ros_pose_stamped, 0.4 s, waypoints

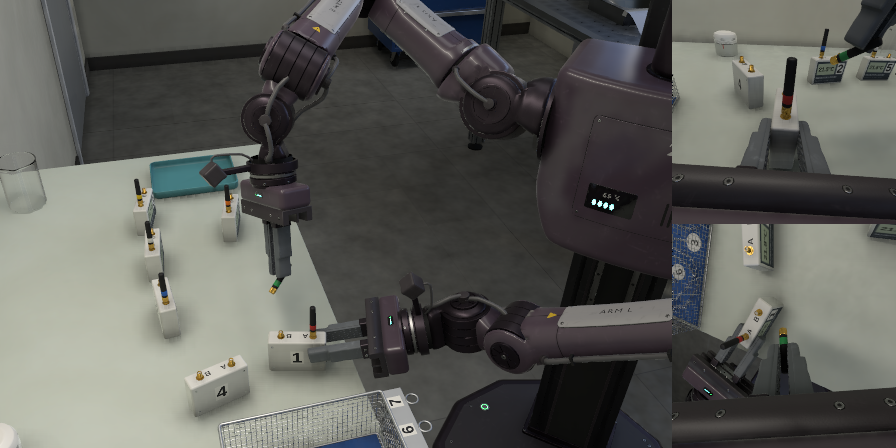R 398 -415 123, 26 21 -94, -36 -88 -30, 7. L 431 -335 39, 49 -85 -21, -87 -50 0, 25. Camera 1002 8 692, -73 -40 -56, -49 87 1
right_pose: {position: {x: 0.3985, y: -0.4154, z: 0.1235}, orientation: {x: -0.964, y: 0.201, z: -0.109, w: 0.134}}
right_gripper: {position: 0.0073}
left_pose: {position: {x: 0.4313, y: -0.3348, z: 0.0389}, orientation: {x: 0.673, y: -0.389, z: 0.544, w: 0.315}}
left_gripper: {position: 0.0246}

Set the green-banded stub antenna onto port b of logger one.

right_pose: {position: {x: 0.4094, y: -0.4073, z: 0.1228}, orientation: {x: -0.831, y: 0.521, z: -0.076, w: 0.179}}
right_gripper: {position: 0.0004}
left_pose: {position: {x: 0.4309, y: -0.3350, z: 0.0389}, orientation: {x: 0.673, y: -0.389, z: 0.545, w: 0.315}}
left_gripper: {position: 0.0003}
